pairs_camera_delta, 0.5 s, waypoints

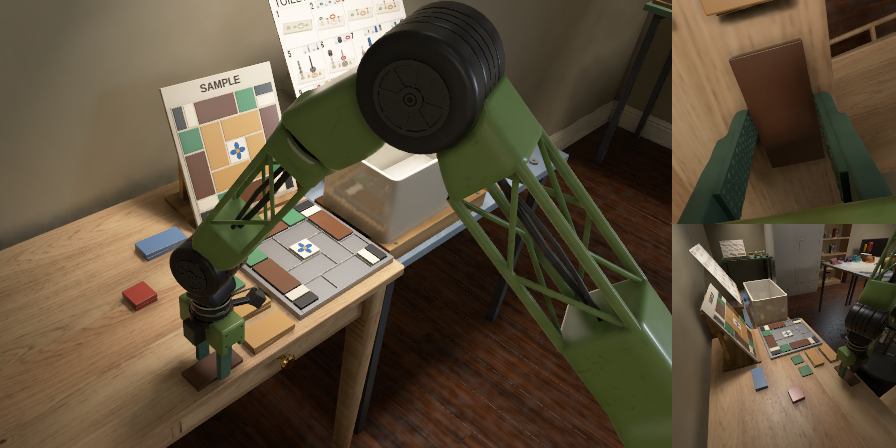R -210 241 1100, -9 79 61, 72 47 -50, 46. Base. Camera 890, 10 -79 -61

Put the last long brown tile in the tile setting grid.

position x=+14 y=-34 z=-9 grip=-10 | base forward=+1 left=+0 turn_left=+0.0
